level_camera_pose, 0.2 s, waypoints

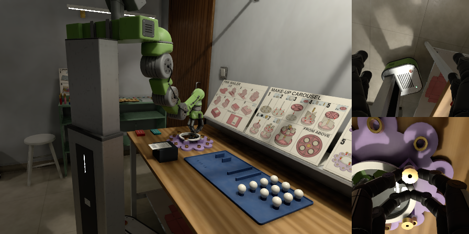R 156 474 1464, 0 100 0, 89 0 45, 19, tips 18 -18 146, 18 17 146, -18 5 142, -18 -5 142. L -578 389 1603, 0 100 0, 82 0 57, 126, tips 18 74 147, 18 -74 147, -18 -74 147, -18 74 147. Base. Camera 539, 1 25 97, 100 -4 0
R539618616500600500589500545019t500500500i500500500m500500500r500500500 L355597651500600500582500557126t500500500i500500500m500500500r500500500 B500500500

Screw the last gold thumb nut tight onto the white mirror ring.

R539618616500600500588500548005t500501500i500498500m500499500r500501500
